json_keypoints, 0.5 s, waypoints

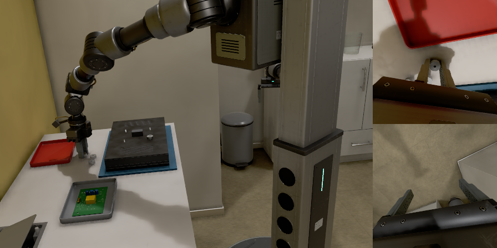R 425 -503 24, 0 0 -100, 74 68 0, 110. L 586 462 15, 0 0 -100, 59 -81 0, 24. Base. Camera -717 955 645, 73 -57 -37, -63 -77 -6
{"right": {"points": [424.7, -502.8, 144.4, 376.7, -546.7, 24.5, 472.5, -458.8, 24.4]}, "left": {"points": [585.5, 461.9, 135.4, 598.7, 444.0, 15.5, 573.0, 479.5, 15.4]}, "base": [0.0, 0.0, 0.000]}

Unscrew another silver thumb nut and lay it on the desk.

{"right": {"points": [424.7, -502.8, 144.3, 376.8, -546.7, 24.4, 472.6, -458.8, 24.3]}, "left": {"points": [584.5, 461.6, 134.2, 602.1, 437.8, 14.3, 567.5, 485.2, 14.2]}}
